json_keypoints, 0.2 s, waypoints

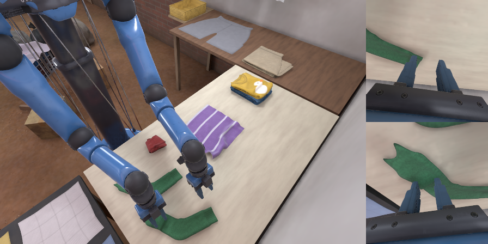R 656 -142 783, 38 -4 -92, 11 99 0, 31. L 713 53 827, 34 -2 -94, 8 100 0, 41. Base. Camera 833 -165 1566, -46 42 -78, 70 72 -2
{"right": {"points": [610.9, -136.9, 893.9, 653.4, -167.3, 782.9, 659.2, -116.7, 782.9]}, "left": {"points": [672.1, 55.8, 939.9, 715.6, 83.6, 827.4, 710.9, 22.7, 827.1]}, "base": [0.0, 0.0, 0.000]}

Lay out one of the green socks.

{"right": {"points": [616.8, -137.1, 905.4, 648.1, -172.6, 791.5, 661.4, -117.3, 792.1]}, "left": {"points": [677.3, 47.4, 931.4, 721.2, 75.0, 818.9, 716.3, 14.2, 818.7]}, "base": [0.0, -0.2, 0.000]}
